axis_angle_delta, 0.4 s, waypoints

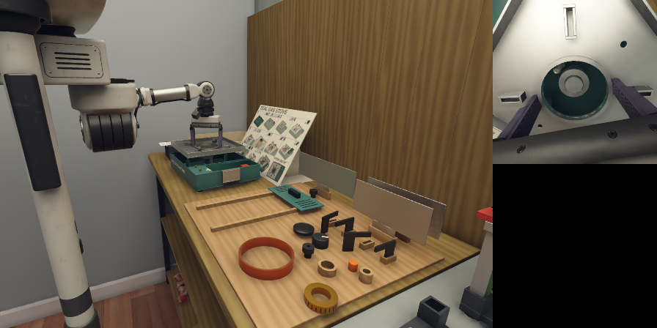R 649 309 969, 0 1 -100, -76 65 0, 103. Base. Camera 139 -685 1217, 56 78 -29, 81 -58 1

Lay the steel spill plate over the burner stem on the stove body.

position: 0.0 -0.1 -1.1; rotation: 0.81 -0.58 0.07 0.2; gripper: 9.3
base: 0.0 0.0 0.0
